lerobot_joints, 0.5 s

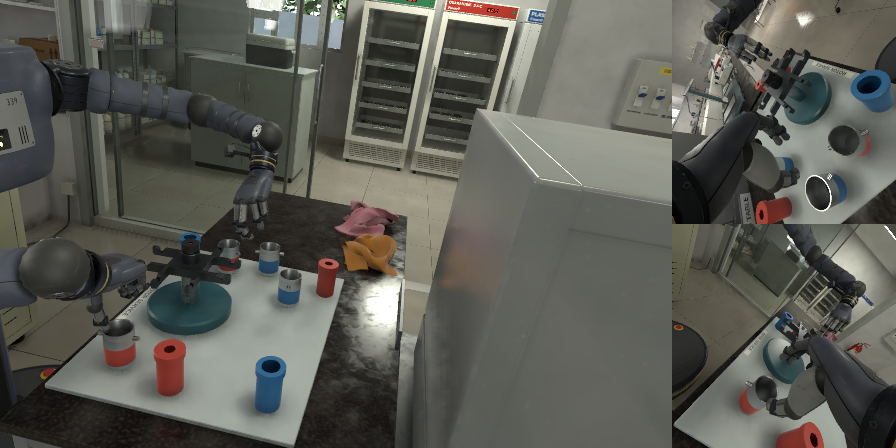R joints 43 42 -33 88 106 -90 -69, 495 -184 131, -4 27 -96, -17 95 27, 63, tips 15 8 124, 24 86 125, 6 86 125, -10 40 66, -21 40 59. L joints 78 45 -79 83 108 -64 -71, 592 164 148, 25 -2 -97, 14 99 2, 45, tips 15 -17 124, 24 -77 125, 6 -77 125, -10 -41 66, -22 -40 58. Torso joints 684. Camera 935 -724 599, -16 90 -40, 97 23 13
{"right_j1.pos": 43.4, "right_j2.pos": 42.1, "right_j3.pos": -33.4, "right_j4.pos": 88.1, "right_j5.pos": 105.6, "right_j6.pos": -89.7, "right_j7.pos": -68.9, "right_grip.pos": 66, "right_thumb_x.pos": 14.7, "right_thumb_y.pos": 7.9, "right_thumb_z.pos": 124.1, "right_index_x.pos": 23.9, "right_index_y.pos": 85.9, "right_index_z.pos": 125.5, "right_middle_x.pos": 6.0, "right_middle_y.pos": 86.1, "right_middle_z.pos": 125.1, "right_ring_x.pos": -9.7, "right_ring_y.pos": 40.3, "right_ring_z.pos": 65.7, "right_little_x.pos": -21.2, "right_little_y.pos": 39.6, "right_little_z.pos": 59.1, "left_j1.pos": 78.1, "left_j2.pos": 44.6, "left_j3.pos": -78.9, "left_j4.pos": 83.2, "left_j5.pos": 108.4, "left_j6.pos": -63.6, "left_j7.pos": -71.4, "left_grip.pos": 47, "left_thumb_x.pos": 15.4, "left_thumb_y.pos": -16.7, "left_thumb_z.pos": 124.1, "left_index_x.pos": 23.7, "left_index_y.pos": -76.8, "left_index_z.pos": 125.2, "left_middle_x.pos": 6.4, "left_middle_y.pos": -76.7, "left_middle_z.pos": 124.7, "left_ring_x.pos": -9.7, "left_ring_y.pos": -40.6, "left_ring_z.pos": 65.6, "left_little_x.pos": -21.6, "left_little_y.pos": -39.6, "left_little_z.pos": 58.4, "t1.pos": 684.1}

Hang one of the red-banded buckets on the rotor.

{"right_j1.pos": 43.2, "right_j2.pos": 42.2, "right_j3.pos": -33.4, "right_j4.pos": 88.1, "right_j5.pos": 105.5, "right_j6.pos": -89.5, "right_j7.pos": -68.9, "right_grip.pos": 66, "right_thumb_x.pos": 14.8, "right_thumb_y.pos": 7.7, "right_thumb_z.pos": 124.0, "right_index_x.pos": 24.2, "right_index_y.pos": 85.3, "right_index_z.pos": 125.4, "right_middle_x.pos": 6.0, "right_middle_y.pos": 86.3, "right_middle_z.pos": 125.2, "right_ring_x.pos": -9.8, "right_ring_y.pos": 40.3, "right_ring_z.pos": 65.4, "right_little_x.pos": -21.8, "right_little_y.pos": 39.7, "right_little_z.pos": 59.1, "left_j1.pos": 74.2, "left_j2.pos": 49.1, "left_j3.pos": -78.0, "left_j4.pos": 79.7, "left_j5.pos": 109.8, "left_j6.pos": -58.7, "left_j7.pos": -79.2, "left_grip.pos": 47, "left_thumb_x.pos": 16.1, "left_thumb_y.pos": -16.7, "left_thumb_z.pos": 124.2, "left_index_x.pos": 23.6, "left_index_y.pos": -76.8, "left_index_z.pos": 125.3, "left_middle_x.pos": 6.4, "left_middle_y.pos": -76.7, "left_middle_z.pos": 124.7, "left_ring_x.pos": -9.7, "left_ring_y.pos": -40.6, "left_ring_z.pos": 65.8, "left_little_x.pos": -20.7, "left_little_y.pos": -38.6, "left_little_z.pos": 60.0, "t1.pos": 685.5}
